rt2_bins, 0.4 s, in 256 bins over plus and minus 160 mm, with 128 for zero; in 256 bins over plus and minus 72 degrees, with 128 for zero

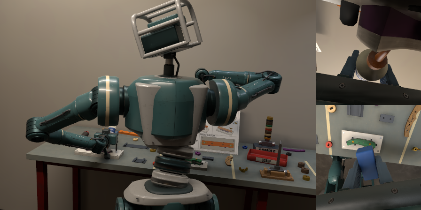R 292 -210 1027, 1 0 -100, 1 -100 0, 30. L 521 173 893, 94 -35 -1, 35 94 -1, 39. Base. Camera -1063 243 1388, 96 -18 -21, -18 -98 5

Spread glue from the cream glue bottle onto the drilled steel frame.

0 128 128 128 128 128 128 206 119 121 128 128 128 128 177 128 128 128
